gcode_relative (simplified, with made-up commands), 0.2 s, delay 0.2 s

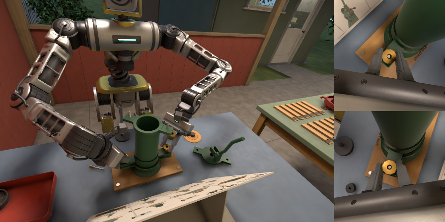R 462 -91 87, -28 51 -82, 88 48 0, 27. L 462 76 87, 29 -49 -82, -86 -51 -1, 27. Base. Camera 846 -137 570, -73 36 -58, 37 92 11

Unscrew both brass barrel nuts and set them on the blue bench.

T1 G91 G1 X0.9 Y0.4 Z0.0 A0.2 B-0.3 C15.7 S0.0
T2 G91 G1 X-0.1 Y0.0 Z0.0 A-0.2 B0.0 C15.9 S0.1
